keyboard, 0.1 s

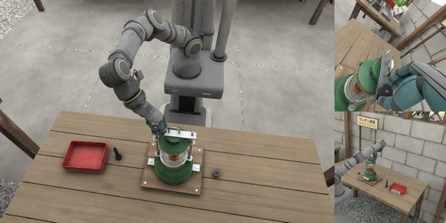R -48 578 371, -1 100 1, 83 1 -56, 20, tips 13 22 104, 17 55 105, 3 55 105. Base. Camera 868, -2 80 60, 100 2 0

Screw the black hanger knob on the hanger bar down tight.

> e12 x15
